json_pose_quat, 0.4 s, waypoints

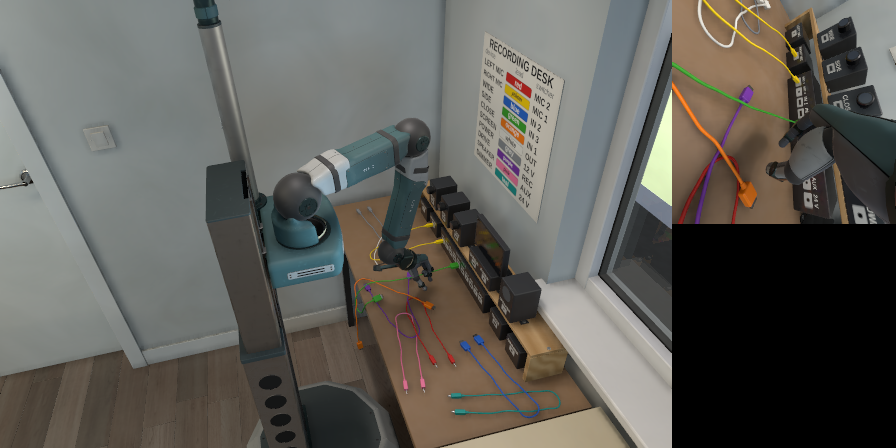R 436 129 57, 31 -27 -91, 66 75 0, 17, tips 15 25 125, 15 69 126, 6 43 74. Base. Camera 13 -998 1219, 10 79 -60, 98 -20 -9
{"arm": {"position": [0.436, 0.129, 0.057], "rotation": [0.196, 0.347, 0.914, -0.073], "gripper": 0.017, "thumb": [0.015, 0.025, 0.125], "index": [0.015, 0.069, 0.126], "middle": [0.006, 0.043, 0.074]}, "base": [0.000, 0.000, 0.000]}

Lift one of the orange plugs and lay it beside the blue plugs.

{"arm": {"position": [0.436, 0.128, 0.049], "rotation": [0.194, 0.347, 0.915, -0.072]}, "base": [0.001, 0.000, 0.000]}
